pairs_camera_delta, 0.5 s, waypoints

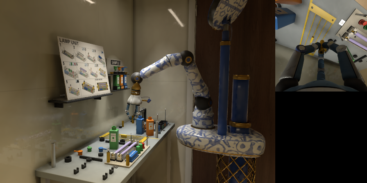R -26 165 1370, -8 98 16, -41 11 -90, 8, tips 0 -9 145, 10 7 145, -14 7 146. Base. Camera 430, 0 -100 -8

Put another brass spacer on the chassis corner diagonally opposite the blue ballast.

position x=-10 y=+35 z=-81 rotation rx=-0.8 ry=-14.4 rz=-0.4 grip=+1 thumb thumb_x=-1 thumb_y=+17 thumb_z=-11 index index_x=-22 index_y=-12 index_z=-15 middle middle_x=+27 middle_y=-14 middle_z=-20
